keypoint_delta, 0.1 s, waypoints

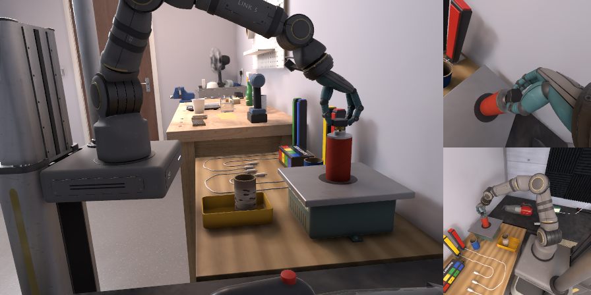R 257 123 706, -2 100 -1, 100 2 2, 29, tips 9 20 104, 18 60 105, 4 63 105. Base. Camera 365, -1 24 97, 100 5 0

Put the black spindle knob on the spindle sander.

R498500498520500517486499489t505515496i499490498m500492498 B500499500
